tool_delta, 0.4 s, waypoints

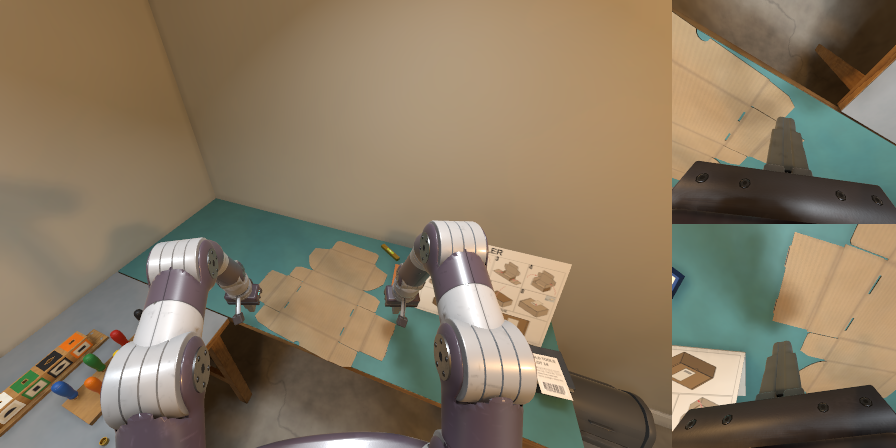R 196 759 490, 0 98 21, -100 0 2, 0. L -279 765 501, 1 98 20, -100 1 2, 0. Base. Head -4 39. Camera 1651, 0 63 77, 100 0 0

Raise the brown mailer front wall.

R500500500500500500501 L499500501 B558608393
